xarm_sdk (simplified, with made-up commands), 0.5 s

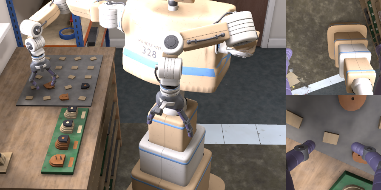R 150 -615 882, 1 1 -100, -77 63 0, 56, tips 0 -37 146, 0 36 146. L 412 161 1123, 0 0 -100, 0 -100 0, 126, tips 0 75 146, 0 -74 147. Base. Camera 1316 557 2022, -69 -38 -61, -46 89 -3
right.set_servo_cartesian([149.6, -615.3, 881.5, 179.9, 0.7, -129.4])
right.set_gripper_position(377)
right.move_thumb(0.0, -36.5, 146.2)
right.move_index(0.0, 36.0, 146.4)
left.set_servo_cartesian([411.9, 161.3, 1123.1, 180.0, 0.1, 0.0])
left.set_gripper_position(850)
left.move_thumb(0.0, 74.6, 146.0)
left.move_index(0.0, -74.0, 146.6)
base.move(0.0, 0.0, 0.0)

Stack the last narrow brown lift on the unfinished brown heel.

right.set_servo_cartesian([78.0, -659.2, 853.5, 180.2, 0.1, -114.2])
right.set_gripper_position(382)
right.move_thumb(0.0, -36.8, 146.2)
right.move_index(0.0, 36.6, 146.8)
left.set_servo_cartesian([412.1, 161.2, 1123.0, 180.0, 0.1, 0.0])
base.move(0.2, 0.0, 0.0)
